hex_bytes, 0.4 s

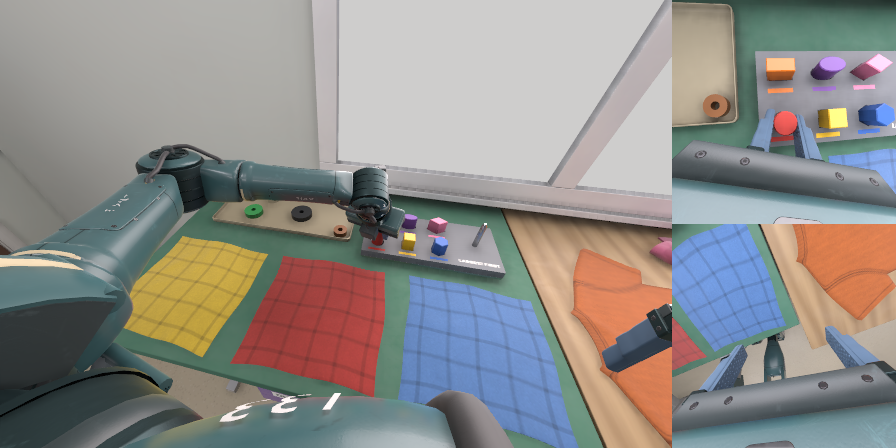R 357 286 83, 0 100 0, 91 0 -41, 110. L 102 413 442, 23 87 45, 88 1 -47, 27. Base. Head 24 41. Camera 1251, 0 66 75, 100 0 0

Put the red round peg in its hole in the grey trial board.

8008008008008008000007CE80386280E80880AFFF800800800800800
